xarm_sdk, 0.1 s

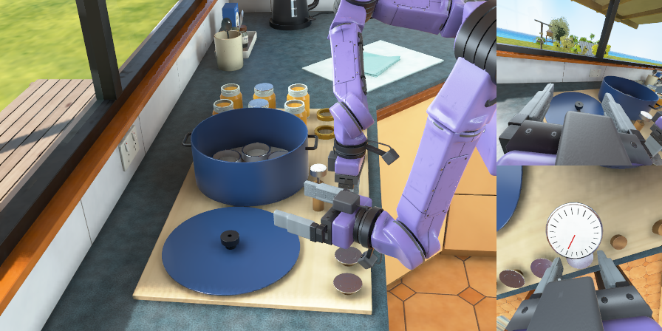R 383 50 52, 0 0 -100, -25 -97 0, 67. L 496 289 210, 86 -50 0, -50 -86 0, 94. Base. Camera 481 1163 817, 9 -85 -51, -100 -7 -6
right.set_servo_cartesian([382.7, 50.1, 51.9, -179.9, 0.0, -14.7])
right.set_gripper_position(610)
left.set_servo_cartesian([495.6, 288.9, 209.9, 147.5, -89.8, 2.4])
left.set_gripper_position(850)
base.move(0.0, 0.0, 0.0)

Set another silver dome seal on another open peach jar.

right.set_servo_cartesian([382.8, 50.0, 38.4, -179.9, 0.0, -14.7])
left.set_servo_cartesian([495.7, 288.7, 210.0, 150.0, -89.8, -0.2])
